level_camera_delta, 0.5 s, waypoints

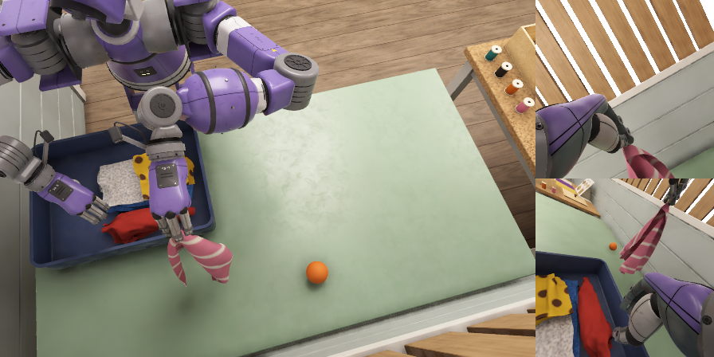R -423 856 268, 6 100 1, 84 -4 -54, 31, tips 15 24 124, 21 70 125, 4 70 125, -13 70 121. L -172 645 148, 1 87 -50, -23 48 84, 0, tips 12 -47 123, 21 -44 124, 3 -51 126, -13 -47 122. Base. Camera 1040, 1 93 37, 100 -1 0

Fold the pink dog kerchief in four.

R525495480507537488500t500500500i500501500m500500500r500500500 L545490520494496493500t507476488i498514493m502510495 B500500500
